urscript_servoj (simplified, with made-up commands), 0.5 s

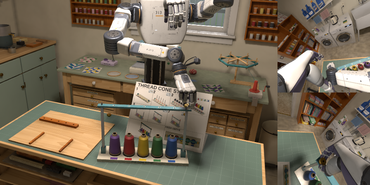R joints 73 19 -84 78 46 -62 54, 665 -20 292, 0 0 -100, 98 22 0, 19, tips 15 30 124, 24 63 126, 6 64 125, -10 40 59, -21 40 53. L joints 111 2 -77 78 72 -98 73, 558 -97 635, 0 0 -100, -100 0 0, 96, tips 15 12 123, 21 -106 124, 4 -106 125, -13 -107 122, -28 -104 102. Torso joints 925. Base. Camera 1734 -420 840, -90 15 -40, 16 99 2
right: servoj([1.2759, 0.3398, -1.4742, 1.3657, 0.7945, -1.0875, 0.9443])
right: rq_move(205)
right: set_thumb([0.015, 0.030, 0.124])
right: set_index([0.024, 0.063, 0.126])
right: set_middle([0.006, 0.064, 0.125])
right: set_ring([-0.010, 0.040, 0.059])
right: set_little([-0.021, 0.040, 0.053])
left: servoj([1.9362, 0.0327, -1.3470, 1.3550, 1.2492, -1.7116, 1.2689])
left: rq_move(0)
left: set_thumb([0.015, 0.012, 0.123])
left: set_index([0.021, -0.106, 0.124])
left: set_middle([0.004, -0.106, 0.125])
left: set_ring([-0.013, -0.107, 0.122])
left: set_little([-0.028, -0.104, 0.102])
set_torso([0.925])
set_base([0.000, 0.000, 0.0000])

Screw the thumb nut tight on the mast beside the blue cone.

right: servoj([1.2687, 0.0520, -1.4392, 1.0855, 0.6188, -1.6511, 1.7532])
right: rq_move(245)
right: set_thumb([0.017, 0.046, 0.119])
right: set_index([0.022, 0.055, 0.123])
right: set_middle([0.006, 0.055, 0.122])
right: set_ring([-0.010, 0.042, 0.057])
right: set_little([-0.021, 0.041, 0.051])
left: servoj([1.9356, 0.0328, -1.3476, 1.3570, 1.2486, -1.7114, 1.2707])
set_base([0.000, 0.000, 0.0002])
